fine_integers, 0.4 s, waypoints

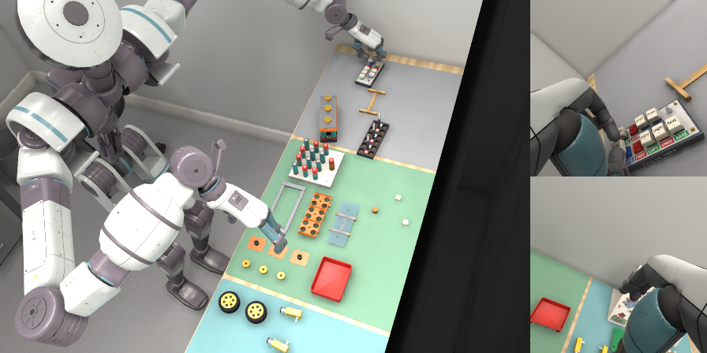R 629 -121 408, 0 0 -100, 100 0 0, 119, tips 21 -14 152, 30 130 154, 6 130 155. L 454 867 43, 8 13 -99, -98 -15 -10, 2, tips 24 -42 133, 27 -73 135, 9 -56 79. Base. Camera 1128 -562 1558, -40 42 -82, 83 54 -14
62871,-12078,40753,22187,22203,4,11900,2126,-1356,15191,2996,12960,15360,573,13029,15451,45435,86680,4275,-22704,19476,360,248,2397,-4192,13329,2674,-7344,13526,873,-5616,7876,0,0,0

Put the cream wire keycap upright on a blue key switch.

62842,-12076,40834,22184,22198,17,11900,2124,-1353,15192,2996,12954,15362,572,13023,15453,45515,86823,4199,-22878,19252,361,0,2483,-4879,13037,2770,-6796,13233,875,-5626,7878,3,4,1
